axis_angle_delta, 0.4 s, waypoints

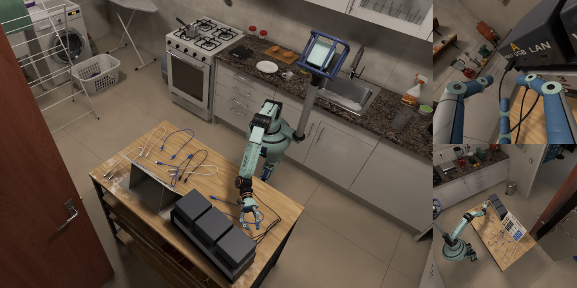R 714 364 161, 65 74 -14, 11 -28 -95, 46, tips 0 -31 147, 27 15 146, -27 16 146. Base. Camera 1502 632 1574, -57 -40 -72, -62 78 6

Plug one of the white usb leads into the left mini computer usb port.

position: -0.6 -0.1 2.4; rotation: -0.86 -0.49 0.15 28.5; gripper: 4.7; thumb: 0.0 0.0 0.0; index: 0.0 0.0 0.0; middle: 0.0 0.0 0.0
